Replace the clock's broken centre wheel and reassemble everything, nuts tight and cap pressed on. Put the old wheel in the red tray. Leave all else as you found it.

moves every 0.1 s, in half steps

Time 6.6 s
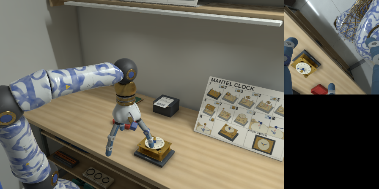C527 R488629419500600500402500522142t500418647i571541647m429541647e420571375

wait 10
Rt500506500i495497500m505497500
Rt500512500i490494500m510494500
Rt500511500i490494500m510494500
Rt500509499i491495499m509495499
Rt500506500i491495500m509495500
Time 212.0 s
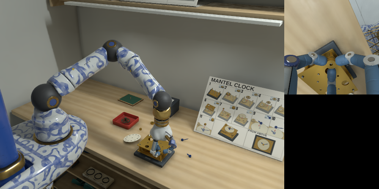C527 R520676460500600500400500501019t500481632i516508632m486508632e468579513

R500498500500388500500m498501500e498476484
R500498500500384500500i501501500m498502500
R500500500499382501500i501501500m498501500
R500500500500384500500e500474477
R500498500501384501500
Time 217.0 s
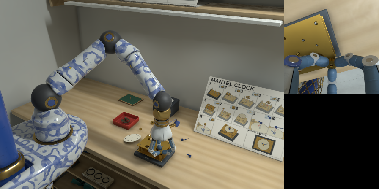C527 R521676460500600500504500400013t500485631i512508631m488508631e468567502

R499498501500616500500
R499498501500616500500
R499498501500616500500
R499498501500616500500e499530527
R499498501500616500500
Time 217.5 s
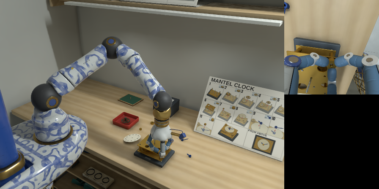C527 R520676460500600500413500450013t500485631i513507631m488508631e469575509

R499498501500616500500t500509494i488493491m510490491
R499498501499616499500e499528521
R499498501499608499500
R499498501500566500500i489493491
R499498501500524500500
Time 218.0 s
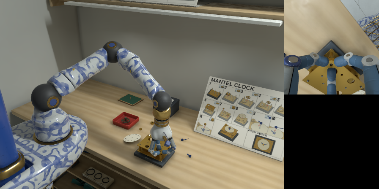C527 R520676460500600500405500532013t500485632i513507631m488507631e468581514

hold
Rt500508494i490495492m508492492
Rt500507495i492496494m507493494
R500498500500496500500t500502498i497498498m502498498
R500498500500494500500t500499500i501500500m500501500
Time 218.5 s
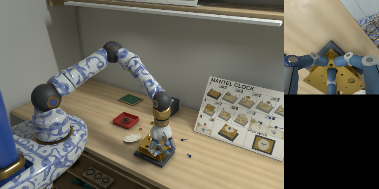C527 R520676460500600500405500532014t500484632i513507631m488507631e468581514

R500498500500490500500t500499500i501501500m499501500
R500500500500480500500t500498500i502501500m498501500
R500500500499442501500t500498500i502501500m498501500e500492494
R499500499499404501500t500497500i502501500m498501500
R500500500501388501500t500498500e500476483
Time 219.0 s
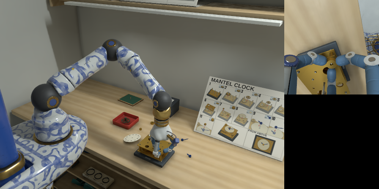C527 R520676460500600500402500479021t500480632i516509632m485509632e468578512

R500498500501386501500m498501500
R500498500500384500500i501501500
R499500499500384500500i501501501m498501501e500474480
R499500499500384500500
R500500500500384500500
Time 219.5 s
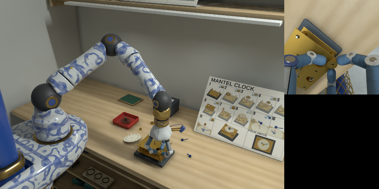C527 R520676460500600500473500404024t500480632i517510632m483510632e468571506

R500498500500384500500
R500498500499382501500e498476473
R500500500499384501500
R501500501500382500500
R501498499501384501500
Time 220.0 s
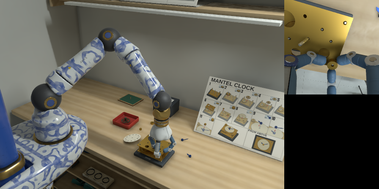C527 R520676460500600500573500432024t500480632i517510633m483510632e468563498

R500498497500384503500e501480467
R500500500499384501500
R500500500500386500500
R500498500501384501500
R500498500501384501500
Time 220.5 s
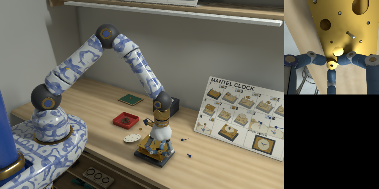C527 R520676460500600500594500534024t500480632i517510633m483510632e468557487

R500500500500384500500e498486467
R500500500500386500500
R500500500499384501500
R500500500499384501500
R500498500500384500500
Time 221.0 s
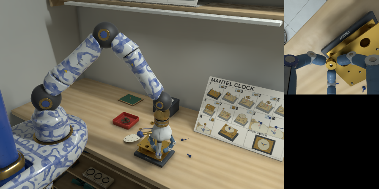C527 R520676460500600500513500599024t500480632i517510633m483510632e468554477

R500498500500386500500
R500500500500384500500
R500500500500392500500e498496470
R500500500500432500500
hold
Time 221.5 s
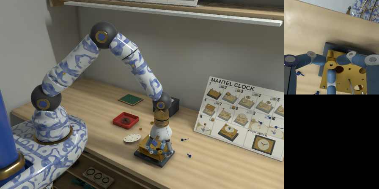C527 R520676460500600500434500575024t500480632i517510633m483510632e467552469

R500500500500498500500
hold
Rt500503500i498499500m502499500
Rt500505500i496498500m504498500
R500498500500504500500t500505501
R500498500500510500500t500501501i498499500m502499500
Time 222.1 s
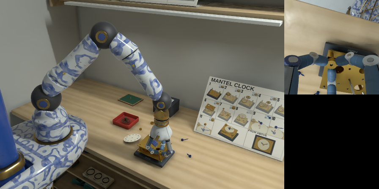C527 R520676460500600500436500577017t500484633i514508633m486508632e467552469

R500500500500520500500t500502498i496498497m504498497
R500500500500556500500t500507494i489494492m510494492
R500500500500594500500t500511491i484491487m515491487
R499498501500614500500m514491489
R499498501500616500500t500510494i486492489
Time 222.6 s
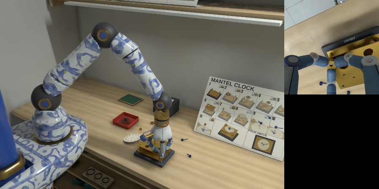C527 R520676460500600500503500600013t500485631i512507631m487507631e467553474

R500498500500618500500m514492489
R500498500500618500500e502512544
R497498500501616499500t500510493
R497498500500616497500
R497498500500618500500
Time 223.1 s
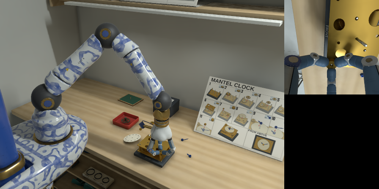C527 R521676460500600500591500542013t500485631i512508631m487507631e468556485

R499498501500616500500
R497498500500616500500t500509494i488491490m514492490e502522544
R497498500500616500500
R499498501500616500500
R499498501500616500500t500508494m513493490
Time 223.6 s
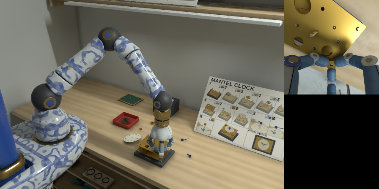C527 R521676460500600500580500439013t500485631i512508632m487507631e468562495

R497498500499616499500i488492490m512493490
R497498500499616499500t500508495i489492491m512493491e499528538
R499498501500618500500t500507495
R499498501500618500500
R499500501499616499500
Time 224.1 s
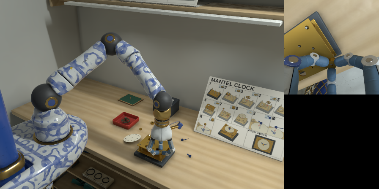C527 R521676460500600500483500402013t500485631i512507632m488507631e469569504

R497498503499618499500e499530530
R499498501501616499500
R499500501501614499500
R499500501500616500500m510493491e500530525
R499498501499616501500m510493492
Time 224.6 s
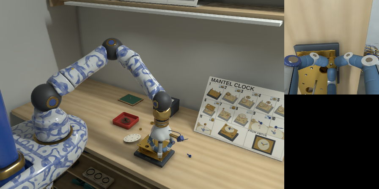C527 R520676460500600500404500471013t500485631i513507632m488507631e469577511

R499498501500616500500
R499498501500608500500i488493490e499526518
R499498501500570500500
hold
R500498500500504500500
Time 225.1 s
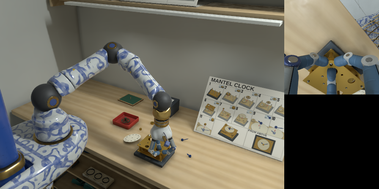C527 R520676460500600500405500533013t500484631i513507632m488507631e469582514

hold
hold
R499498501500496500500t500506496i491495493m508495494
R499498501500494500500t500502499i497498498m503498498
R500498500500492500500t500499500i501500500m500501500
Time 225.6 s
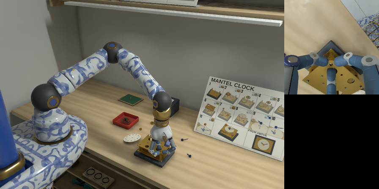C527 R520676460500600500405500530014t500484632i513507632m488507631e469582514

R500500500500482500500t500499500i501501500m499501500
R500500500499444501500t500498500i502501500m498501500
R500500500499404501500t500498500m498501500e500480489
R500498500500386500500t500497500i502501500m498502500
R500498500500384500500t500499500e498472482
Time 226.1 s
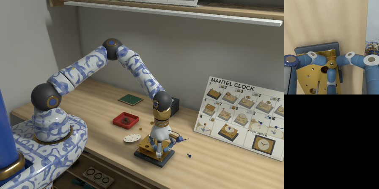C527 R520676460500600500409500459021t500480632i516509632m485509632e469577511

R499500499500384500500i502500499
R499500499500382500500i501500500
R500498500500384500500i501501500m499500500e500474477
R500498500499386501500t500499501m498501501
R500500500499382501500
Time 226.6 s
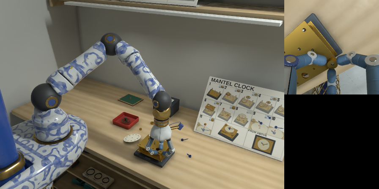C527 R520676460500600500495500400023t500480632i517510632m483510632e468570506

R501500499501382501500
R500500500501386501500e498476470
R500498500500386500500i500500501
R500498500500384500500
R500498500500382500500
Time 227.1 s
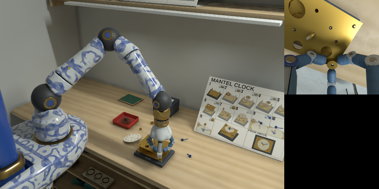C527 R520676460500600500586500449024t500480633i517510633m483510632e468562496

R500500500499382501500e500478466
R500500500499382501500
R500500500500384503500
R500498500501384501500e498484465
R500498500500384500500
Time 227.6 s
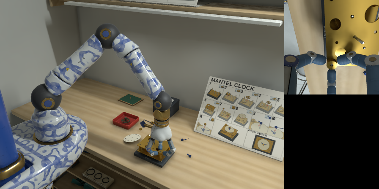C527 R520676460500600500585500553024t500480633i517510633m483510632e468557486

R500500500500384500500
R500500500500384500500
R500498500499384501500
R500498500499384501500
R501500501500384500500e500492466
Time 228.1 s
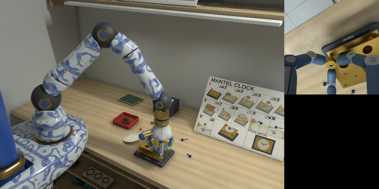C527 R520676460500600500492500600024t500480633i517510633m483510632e467553475

R500500500501386501500
R500500500499390501500
R500498500500432500500
R500498500500476500500
hold
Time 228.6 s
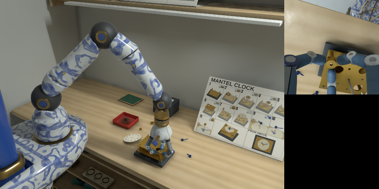C527 R520676460500600500434500575024t500480633i517510633m483510632e467552469

hold
R500500500500504500500t500503500i497499500m502499500
R500500500500506500500t500505500i495497500m504498500
R500500500500508500500t500505500
R500500500500518500500t500500499i499499499m500500499
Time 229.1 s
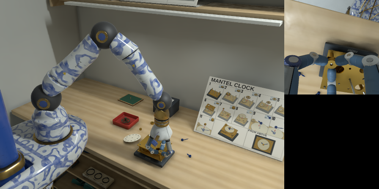C527 R520676460500600500438500579017t500484633i514508633m486508632e467552469

R500500500501558499500t500504497i494496495m505497496
R499500501501596499500t500507495i490494492m509495493
R499500501500612500500t500508495i488494492m510494493
R500500500500616500500t500508495i488495492m510493493e503512545
R500500500500616500500t500509494i487494491m512492492
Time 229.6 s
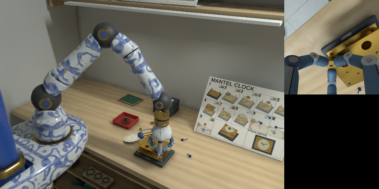C527 R520676460500600500525500597014t500485631i513506631m487508630e468553477

R500498500500616500500t500510493i485493489m513491490
R499498499500616500500t500511493
R497500500500616500500m513490489
R497500500500618500500t500510493e502518544
R499500501500616500500i485494489
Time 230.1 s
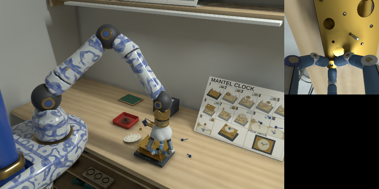C527 R521676460500600500598500522013t500485632i513506632m488509631e468557487

R499500501500616500500t500509494i485494490m512490490
R497500500500616500500
R497500500499616499500t500508494i486495490m511490490e499524541
R497500500499616499500m511490491
R497500500500614500500t500508495i486496491m510491491
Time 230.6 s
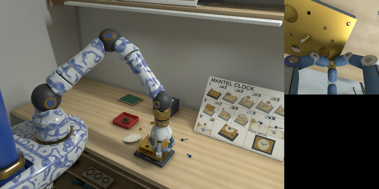C527 R521676460500600500564500423013t500485631i513506632m488509631e468564498

R497500500500616500500
R499500501500616500500e500528537
R499500501500618500500
R497500500499616499500
R497500500499614499500t500507495i487496491m509490491e497528528
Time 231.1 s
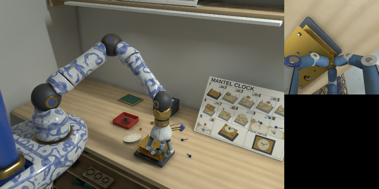C527 R521676460500600500462500407013t500486632i513506632m488509631e469571506

R499500501500614500500m509490492
R499500501500618500500t500506496i487497492m508490492
R499500501500618500500e500528523
R499500501500618500500i485499491
R499500501500618500500e499528521
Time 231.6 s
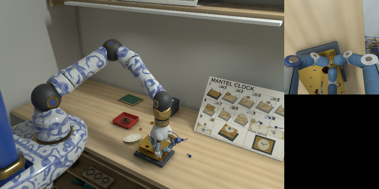C527 R521676460500600500400500491014t500485631i515504632m489509630e469578512

R497502500499610499500t500507495i483500490m508489492
R497502500500570500500
R497504500500524500500t500508495i481501488m509487490
Rt500509495i479502487m509486489
Rm510485489
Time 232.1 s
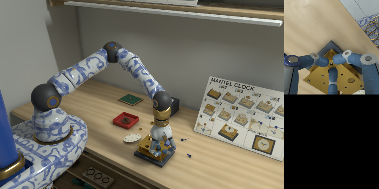C527 R521676460501600500405501532014t500485631i515503632m489510630e468582514

Rt500507496i484499489m510491492
Rt500502499i494500497m503496498
Rt500499500i501500500m500500501
Rt500498500i501501500m499501500
Rt500498500i502502500m498501500
R499502501t500497500i503502500m497502500
Rt500497500i503502500
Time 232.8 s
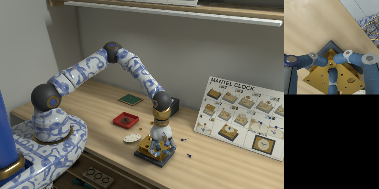C527 R520676460500600500405500532019t500483630i517504632m487511630e468582514

Rt500497500
R500496500t500499501i502503500m498500501
R500480500t500499501i500504500m497499501
R499462507500492500500t500499501i500504500
R496456535500462500500t500499501i499503500m497499501e470472516
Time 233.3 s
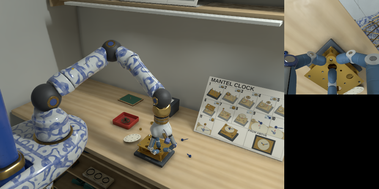C527 R520672461500600500405500530024t500480631i519508632m484511631e467579515

R495460568501432501500i499502500m498500501e456468527
R495476591499410501500e449468532
R494492600499398501500e449472529
R494504606501392501500e454478524
R493512605501394501500e461484520
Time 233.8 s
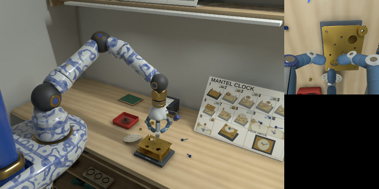C527 R518667485500600500414500449026t500479632i518510632m482511632e454571522

R493516605500394500500e465488519
R493520605500394500500e470492516
R494522606501394501500e476496513
R494524600501396501500e483502511
R494528600500396500500
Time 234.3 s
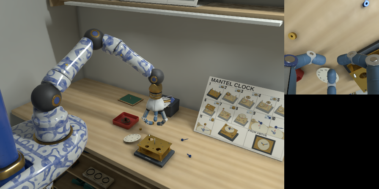C527 R516673513500600499497499400026t500479632i518510632m482511632e446570527

R494532600500398500500
R494534598503402500500
R494538589503410500500
R496536567501434499500
R498532542500456500500e503524511
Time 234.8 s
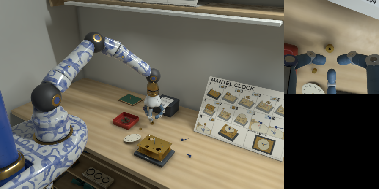C527 R514681536500600499569500428026t500479632i518510632m482511632e446575530

R500518520501478501500e501514507
R500506506503494500500
hold
hold
R500512497
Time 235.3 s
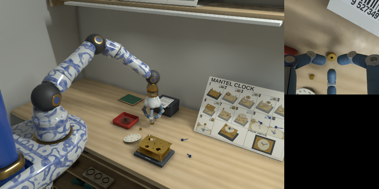C527 R513685540500600500579500439026t500479632i518510632m482511632e446577531

R499526496
R500534497
R501530499
R500516500
R499506499
